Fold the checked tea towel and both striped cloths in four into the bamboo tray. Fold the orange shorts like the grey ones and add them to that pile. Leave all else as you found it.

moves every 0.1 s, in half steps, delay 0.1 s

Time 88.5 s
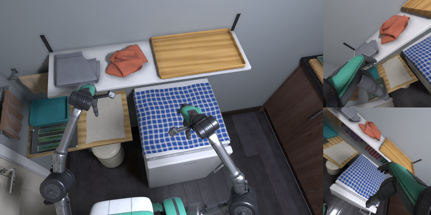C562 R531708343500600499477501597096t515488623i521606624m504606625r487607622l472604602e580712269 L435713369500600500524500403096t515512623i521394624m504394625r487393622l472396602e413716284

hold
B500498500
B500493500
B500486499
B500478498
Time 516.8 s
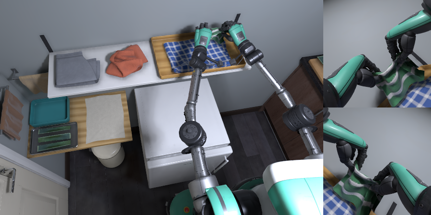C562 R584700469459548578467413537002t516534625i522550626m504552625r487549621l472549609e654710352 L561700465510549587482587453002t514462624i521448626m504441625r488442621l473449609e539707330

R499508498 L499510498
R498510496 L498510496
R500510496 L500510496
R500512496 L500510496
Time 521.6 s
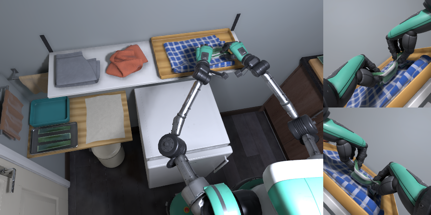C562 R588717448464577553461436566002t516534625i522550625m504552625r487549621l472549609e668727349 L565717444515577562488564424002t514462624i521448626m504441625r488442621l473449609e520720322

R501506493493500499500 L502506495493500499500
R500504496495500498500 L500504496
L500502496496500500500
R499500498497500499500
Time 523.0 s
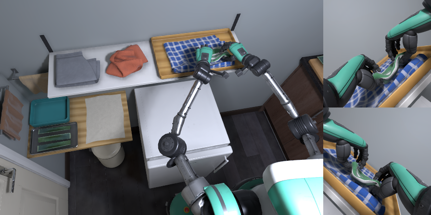C562 R588719446465581548460441570024t515526624i521564626m504566625r487567622l471568610e668726349 L565719442515580558488559420027t515474624i521433626m504431625r488432621l471432610e520720322

hold
Ll501497500
hold
hold
hold
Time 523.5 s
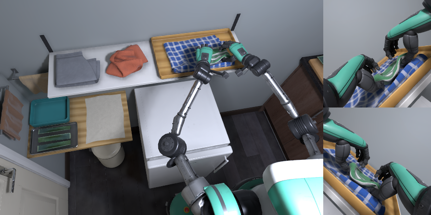C562 R588719446465581548460441570035t515522624i521572625m504571625r487572622l472574609e668726349 L565719442515580558488559420034t515478624i521429625m504429625r488428621l473426609e520720322

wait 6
R500494496 L500494496
R503490492 L501488493499500498500
R504482489 L501480488497500499500
R504478485498498501500 L500474482496500500500
R506472480496498500500e514486502 L499468476496500500500
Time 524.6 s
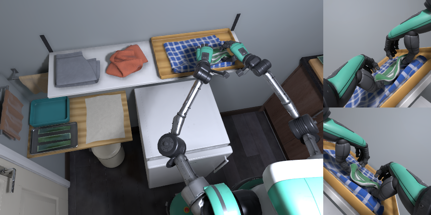C562 R588717445465581548460441570035t515522624i521572625m504571625r487572622l472574609e669726349 L565717441516581557489559420034t515478624i521429625m504429625r488428621l473426609e519719322

R508468476496500500500e517484503 L500464473495500498500e484480494
R510466475496502500500 L498464472493498499500
R510466475493502499500 L494462470493496499500
R513468476492502497500 L491466469493496499500
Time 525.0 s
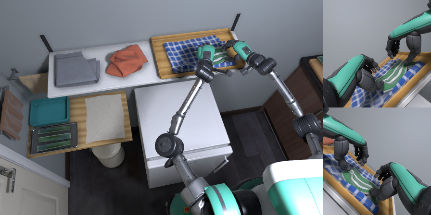C562 R590711441465582546460443572035t515522624i521572625m504571625r487572622l472574609e672723349 L565710436516583554489556418034t515478624i521429625m504429625r488428621l473426609e516716321

R516468477494504496500 L490466469493496499500
R516468477495504498500 L487468469493494499500
R515470475493506499500 L484470468493494499500
R516472472493506499500 L485474465493494499500
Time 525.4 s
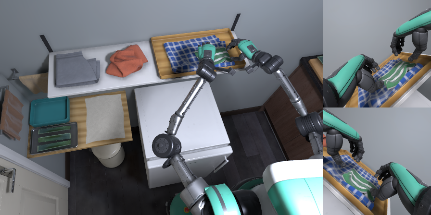C562 R593704436467584542462447576035t515522624i521572625m504571625r487572622l472574609e674720350 L563703429515585550493552415034t515478624i521429625m504429625r488428621l473426609e513713320

R517474472495506498500 L484476463494494501500
R518478469494506496500 L484478463494494501500
R517478467494506496500 L484480461494494501500
R515480466495506498500 L484482461494494501500
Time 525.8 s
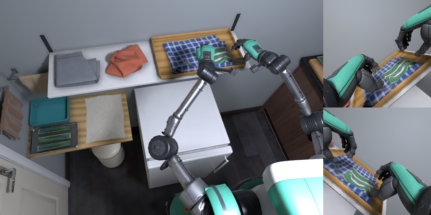C562 R596699430470587540464451580035t515522624i521572625m504571625r487572622l472574609e676718350 L560698421513587547497548412034t515478624i521429625m504429625r488428621l473426609e509711318

R515482466495506498500 L484484461496494500500
R515484466496508497500 L481484460496494500500
R514484464496508497500 L479486461496494502500
R513486463496506497500 L479488461496494502500
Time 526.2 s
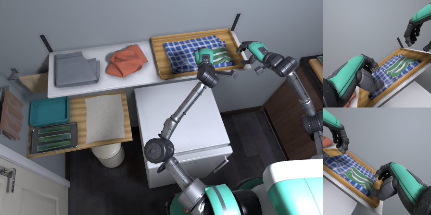C562 R600695423474588539468454583035t515522624i521572625m504571625r487572622l472574609e678716349 L556695413510589545501545411034t515478624i521429625m504429625r488428621l473426609e505709315

R516488464496506497500 L481490460496494502500e477490480
R513490467496506497500 L483492466496494500500
R511492472497506499500 L486492471496494502500
R507496479499504498500 L488498479
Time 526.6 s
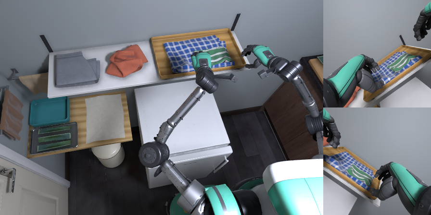C562 R603693415477590538471457585035t515522624i521572625m504571625r487572622l472574609e681715349 L552692405508590543505543410034t515478624i521429625m504429625r488428621l473426609e501708311

R505498487499504498500 L493498486498498501500
L497500493
L498498496
R500500500
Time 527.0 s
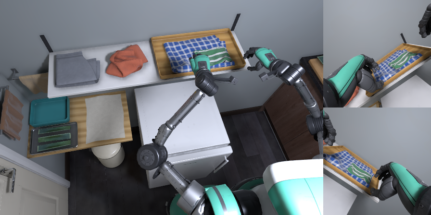C562 R604692412479590538473457586035t515522624i521572625m504571625r487572622l472574609e681715349 L550692402506590542506542409034t515478624i521429625m504429625r488428621l473426609e499708309

hold
Rt500502500i500498500m500498500r500498500l500498500 Lt500498500i500502500m500502500r500502500l500502500
R502502499498500505500t500506500 L497502499500500496500t500495499i500503499
R502504499497502508500t500501500 L495504498502498490500t500498500i500501500
R502508499495502513500t500506499i500497499m500498499 L490508498502496486500
